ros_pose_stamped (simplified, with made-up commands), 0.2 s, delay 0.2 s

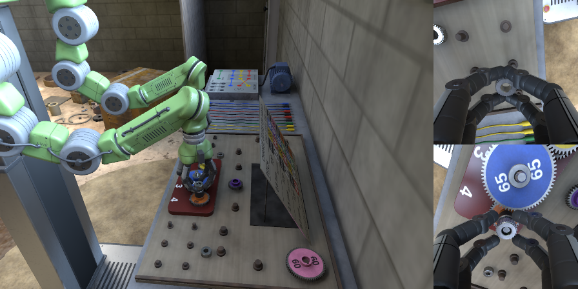R 502 -92 98, 0 0 -100, 86 51 0, 16, tips 19 -16 146, 18 16 147, -18 16 147, -18 -16 147. L 446 251 75, 0 1 -100, -97 23 0, 0, tips 20 3 145, 18 -7 145, -18 -5 145, -18 5 146. Base. Camera 653 -767 656, -11 84 -53, 99 11 -4
right_pose: {position: {x: 0.5016, y: -0.0922, z: 0.0982}, orientation: {x: 0.497, y: 0.868, z: -0.002, w: 0.000}}
right_gripper: {position: 0.0161}
right_thumb: {thumb_x: 0.0189, thumb_y: -0.0160, thumb_z: 0.1464}
right_index: {index_x: 0.0184, index_y: 0.0161, index_z: 0.1467}
right_middle: {middle_x: -0.0184, middle_y: 0.0162, middle_z: 0.1468}
right_ring: {ring_x: -0.0184, ring_y: -0.0164, ring_z: 0.1470}
left_pose: {position: {x: 0.4463, y: 0.2512, z: 0.0746}, orientation: {x: -0.622, y: 0.783, z: 0.002, w: 0.002}}
left_gripper: {position: 0.0000}
left_thumb: {thumb_x: 0.0196, thumb_y: 0.0031, thumb_z: 0.1449}
left_index: {index_x: 0.0184, index_y: -0.0072, index_z: 0.1452}
left_middle: {middle_x: -0.0184, middle_y: -0.0053, middle_z: 0.1454}
left_ring: {ring_x: -0.0184, ring_y: 0.0051, ring_z: 0.1456}
base: {forward: 0.0000, left: 0.0000, turn_left: 0.000}

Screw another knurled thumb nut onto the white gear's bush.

right_pose: {position: {x: 0.5018, y: -0.0924, z: 0.0982}, orientation: {x: 0.034, y: 0.999, z: -0.001, w: -0.001}}
right_gripper: {position: 0.0159}
right_thumb: {thumb_x: 0.0188, thumb_y: -0.0155, thumb_z: 0.1460}
right_index: {index_x: 0.0184, index_y: 0.0165, index_z: 0.1468}
right_middle: {middle_x: -0.0184, middle_y: 0.0168, middle_z: 0.1471}
right_ring: {ring_x: -0.0184, ring_y: -0.0167, ring_z: 0.1473}
left_pose: {position: {x: 0.4687, y: 0.1617, z: 0.1063}, orientation: {x: -0.499, y: 0.866, z: -0.001, w: -0.001}}
left_thumb: {thumb_x: 0.0187, thumb_y: -0.0205, thumb_z: 0.1294}
left_index: {index_x: 0.0184, index_y: 0.0268, index_z: 0.1212}
left_middle: {middle_x: -0.0184, middle_y: 0.0298, middle_z: 0.1203}
left_ring: {ring_x: -0.0184, ring_y: -0.0309, ring_z: 0.1196}
base: {forward: 0.0002, left: 0.0000, turn_left: 0.000}
